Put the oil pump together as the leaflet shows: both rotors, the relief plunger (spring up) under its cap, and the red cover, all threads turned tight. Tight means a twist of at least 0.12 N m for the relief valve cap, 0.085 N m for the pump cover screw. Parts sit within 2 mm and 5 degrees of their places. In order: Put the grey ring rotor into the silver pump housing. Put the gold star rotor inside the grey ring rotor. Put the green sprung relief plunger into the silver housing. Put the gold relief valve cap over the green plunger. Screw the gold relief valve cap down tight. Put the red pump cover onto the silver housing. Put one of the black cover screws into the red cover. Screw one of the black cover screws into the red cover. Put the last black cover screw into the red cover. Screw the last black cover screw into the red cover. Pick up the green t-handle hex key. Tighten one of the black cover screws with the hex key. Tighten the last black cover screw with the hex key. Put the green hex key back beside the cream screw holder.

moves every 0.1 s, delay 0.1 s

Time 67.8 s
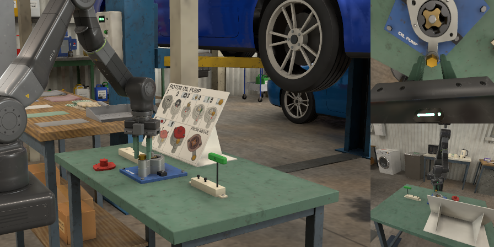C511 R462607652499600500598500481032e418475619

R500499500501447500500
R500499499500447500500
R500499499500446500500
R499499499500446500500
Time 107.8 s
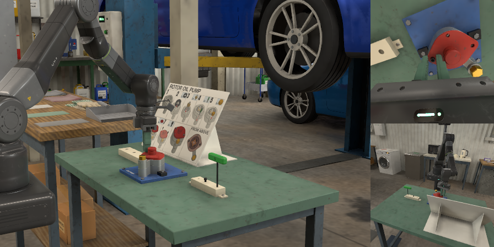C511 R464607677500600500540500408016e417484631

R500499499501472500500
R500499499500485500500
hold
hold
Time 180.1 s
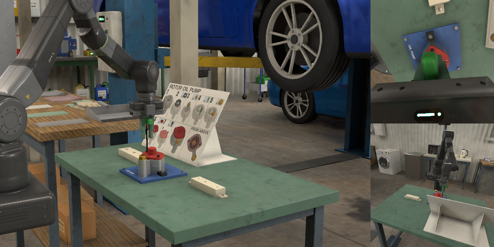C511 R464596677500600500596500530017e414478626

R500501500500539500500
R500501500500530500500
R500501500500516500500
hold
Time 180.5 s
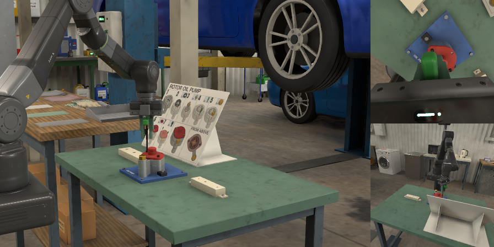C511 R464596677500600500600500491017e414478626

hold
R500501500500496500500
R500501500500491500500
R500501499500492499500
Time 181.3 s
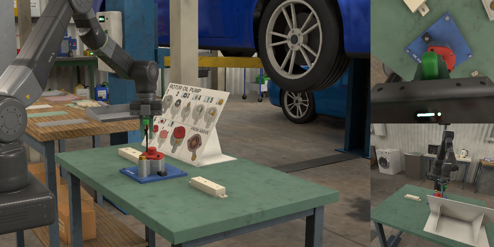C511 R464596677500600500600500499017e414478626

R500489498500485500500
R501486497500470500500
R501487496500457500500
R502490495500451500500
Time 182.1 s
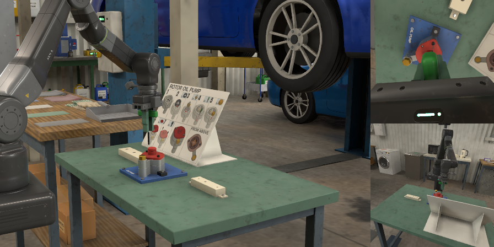C511 R466589674500600500538500592017e414474621

R504495492500448500500
R504496492500448500500
R504496491500449500500
R504497491500449500500
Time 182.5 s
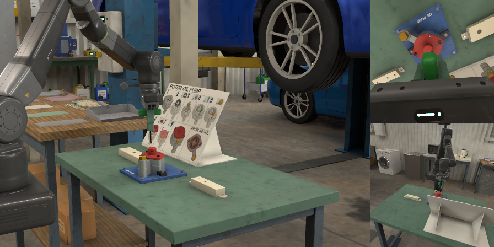C511 R468587671500600500463500593017e414473619

R504497491500448500500
R504498491500448500500
R504498491500448500500
R505499491500448500500
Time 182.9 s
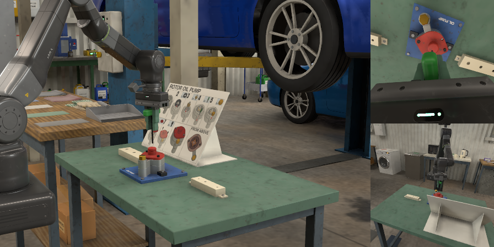C511 R470586668500600500408500540017e415472617

R505499491500448500500
R504499492500448499500
R504499492500448499500
R504500491500448500500
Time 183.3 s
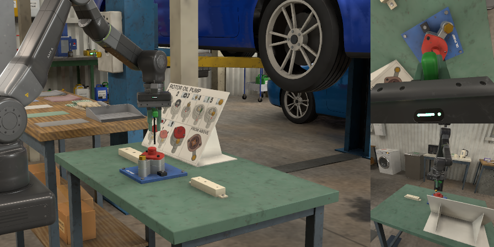C511 R472586664500600500407500463017e416472616

R505501491500448500500
R505501491500449500500
R504502492500452500500
R503503493500462500500
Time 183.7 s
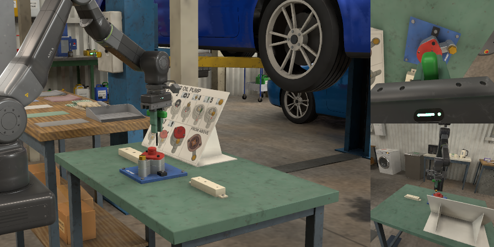C511 R474587661500600500450500413017e417472615

R502504494500473500500
R501502496500486500500
hold
hold
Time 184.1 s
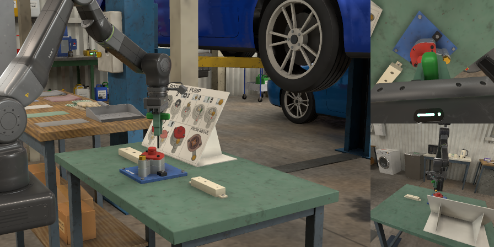C511 R475589660500600500481500402017e418472615

hold
R500501499
R500504499
R500505499501499500500
R500505499
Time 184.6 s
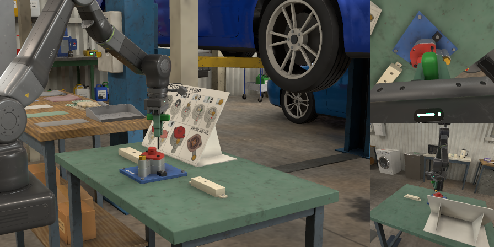C511 R475590660500600500482500402017e419473615

R499505499500500500500
R499505499
R500505499
R500505498
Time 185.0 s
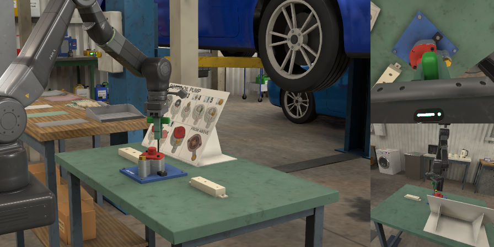C511 R475593660500600500482500402017e419474616

R500505499
R499504499
R499504499
hold
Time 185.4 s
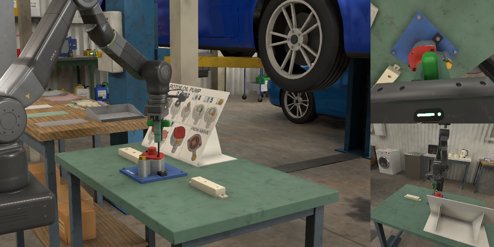C511 R475595660500600500482500402017e420475617

hold
hold
R500499499500523499500
R500499499500546499500
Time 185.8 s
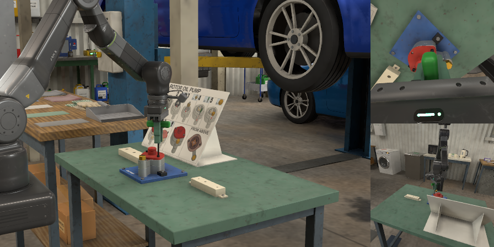C511 R475595660500600500469500405017e420475617

R500499498500554499500
R499499498500555500500
R499499499500555500500
R499499499500555500500
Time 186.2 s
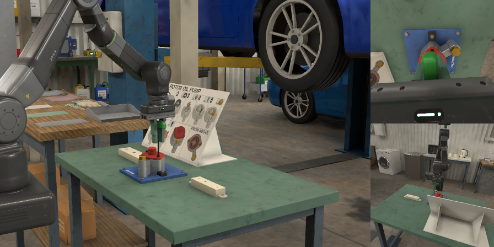C511 R475596659500600500409500458017e420475617

R499499499500555500500
R499499499500555500500
R499499499500555500500
R499499499500555500500
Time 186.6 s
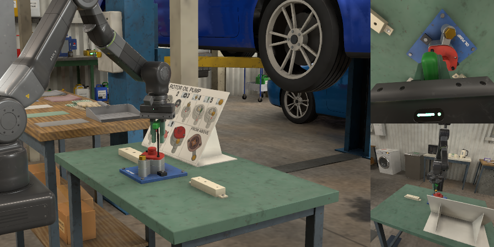C511 R475596659500600500404500529017e420475617

R499499500500555500500
R499499500500555500500
R499499500500555500500
R500499500500554500500
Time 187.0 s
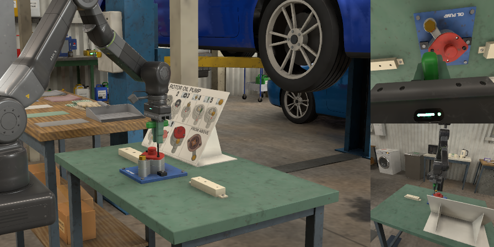C511 R475596660500600499466501594017e420475618

R500499500501548500500
R500499499501541500500
R500499499501538500500
R500499500500538500500
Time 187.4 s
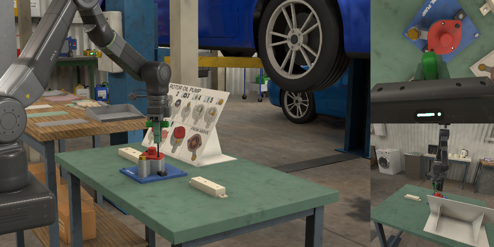C511 R475596660499600500529500596017e420475617

R500499500500538499500
R500499500500536499500
R499499500500523499500
R499499500500510500500
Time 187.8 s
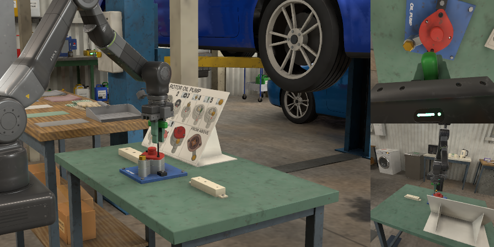C511 R475596660500600500568500573017e420475618

hold
hold
R499499500500495499500
R499499500500490499500
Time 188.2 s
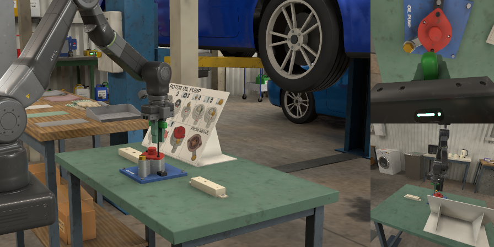C511 R475596660499600500569500572017e420475618

R499499500500492500500
hold
R500499499
hold
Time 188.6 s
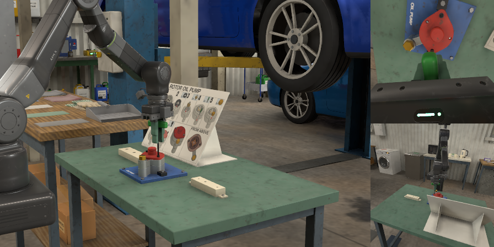C511 R475596660500600499563501578017e420475618

R500498499
R501492497
R505487493501501499500
R515489483500503499500
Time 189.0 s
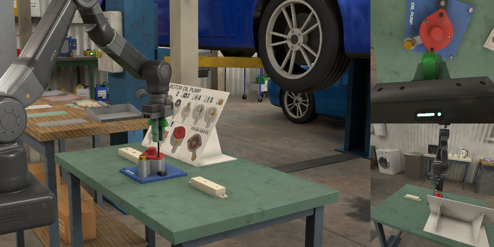C511 R476593659500600500563500578017e420474616

R525495473500504500500
R533500467500506501500
R536502464500507500500
R536504463500508500500
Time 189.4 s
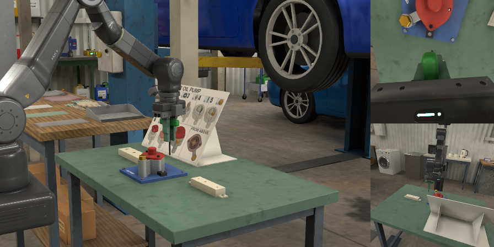C511 R487592648499600500568500573017e425474612

R535505463500508500500
R535507463500508500500
R535508463500507499500
R535509464500507499500
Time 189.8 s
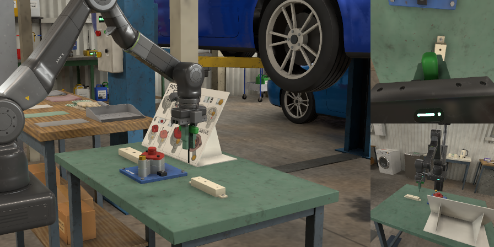C511 R503595632499600501576500564017e435477606

R534510464500508500500
R533511466501507500500
R529513470500506500500
R520512479500504499500
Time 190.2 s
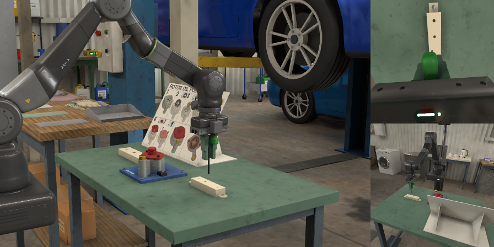C511 R518600617499600502583500556017e446483599

R512510488500502499500
R504505494
hold
R499499500
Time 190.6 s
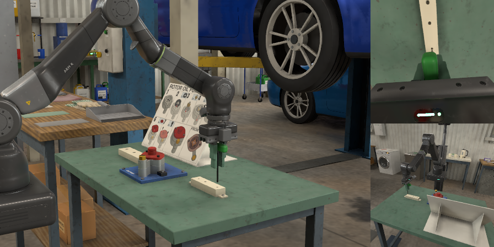C511 R523604612499600502584500554017e452487597

hold
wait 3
R498499501
hold
hold
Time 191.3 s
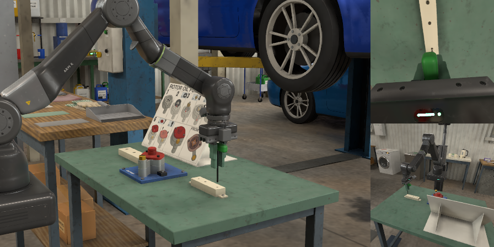C511 R522604613499600502584500554017e452487597

hold
R500500499
R499502500
R499504500
R499505500500501500500
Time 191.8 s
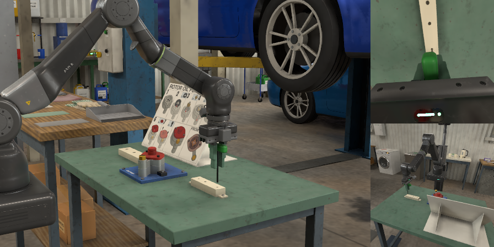C511 R522605613499600502584500554017e452488597

R499505499
R499505500
R499505500
R499505500
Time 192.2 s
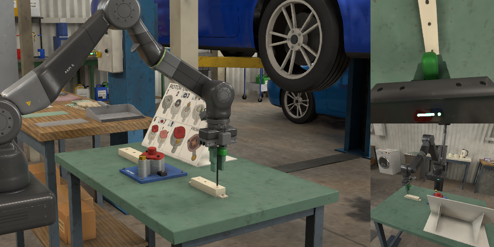C511 R522608613499600502585500553017e453489598

R499504500
R499505500
R499505500
R499505500
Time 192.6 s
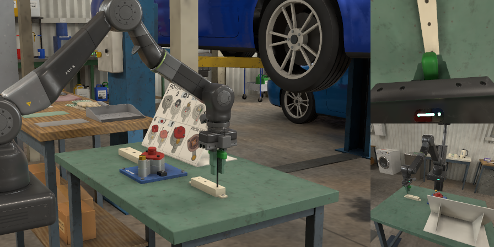C511 R523610613499600501585500553017e454490598

R499505500
R499505500
R499504500
hold
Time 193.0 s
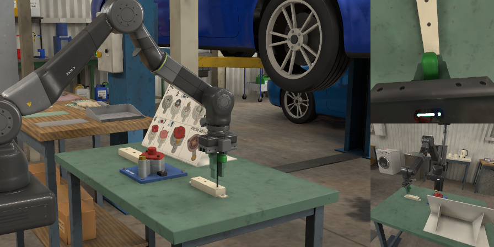C511 R523612613499600501585500553017e455492599

hold
R499499500500500500525
hold
hold
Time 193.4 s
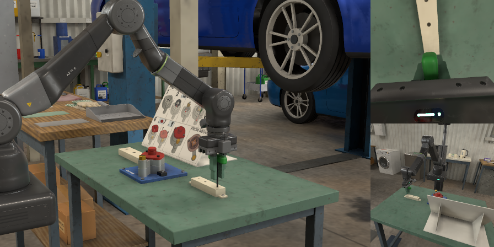C511 R523613613499600501585500553019e455492599

hold
hold
hold
R499490500
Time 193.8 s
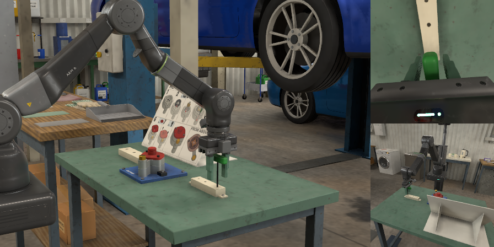C511 R523613613499600501585500553042e455492599

R499479500
R499467500
R499461500
R498461499501500498500
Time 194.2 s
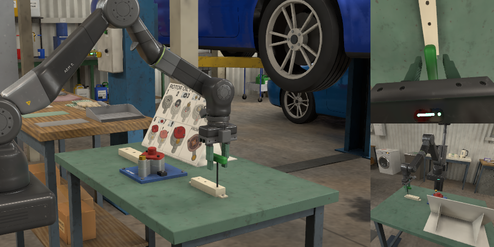C511 R523603613499600501585500553042e452488597

R496465499501500496500
R490471497503500491500
R485476495505500485500
R481478493506500482500
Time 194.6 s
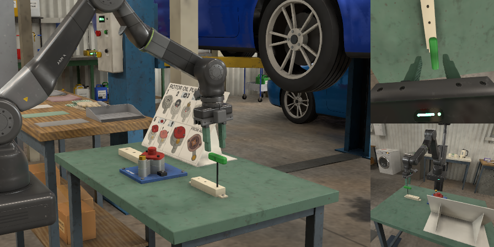C511 R520589612509599505584489553042e443478594

R480480494506500483500
R482486495505500486500
R485493496503500490500
R491497497502500495500
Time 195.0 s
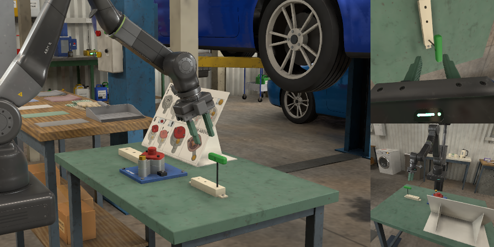C511 R512582609532594513579466551042e428465588

hold
hold
hold
hold
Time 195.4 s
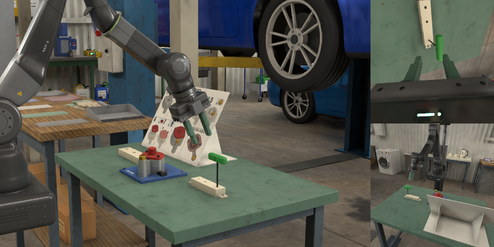C511 R511582609534593514578463550042e425463586

hold
hold
hold
hold
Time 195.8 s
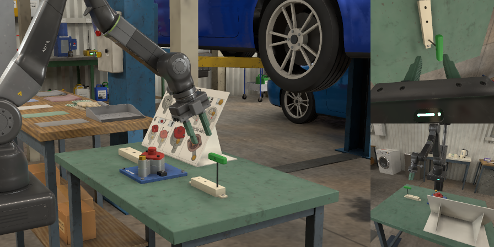C511 R511582609534593514578463550042e425464587

hold
hold
hold
hold
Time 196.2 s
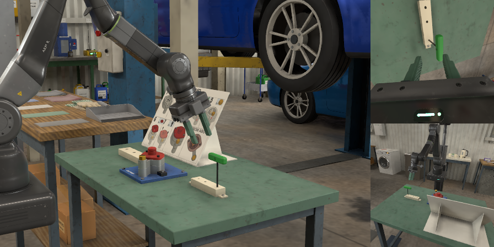C511 R511582609534593514578463550042e425464587

done
